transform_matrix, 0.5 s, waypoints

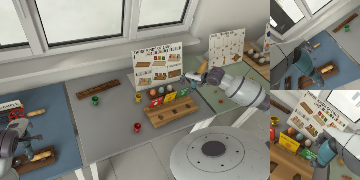R 689 -432 143, 7 2 -100, 99 9 7, 60, tips 21 18 153, 29 98 154, 6 98 155. L 579 507 261, 0 0 -100, -100 0 0, 119, tips 21 14 152, 30 -130 154, 6 -130 154. Base. Camera 110 312 1022, 57 -34 -75, -41 -91 10
right matrix: -0.087 0.994 0.069 0.689 0.996 0.086 0.019 -0.432 0.013 0.071 -0.997 0.143; gripper: 0.060; thumb: 0.021 0.018 0.153; index: 0.029 0.098 0.154; middle: 0.006 0.098 0.155
left matrix: 0.000 -1.000 0.000 0.579 -1.000 0.000 0.000 0.507 0.000 0.000 -1.000 0.261; gripper: 0.119; thumb: 0.021 0.014 0.152; index: 0.030 -0.130 0.154; middle: 0.006 -0.130 0.154
base: 0.000 0.000 0.000

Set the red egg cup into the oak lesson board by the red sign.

right matrix: -0.222 0.973 0.062 0.678 0.975 0.222 0.010 -0.399 -0.005 0.063 -0.998 0.175; middle: 0.005 0.098 0.155
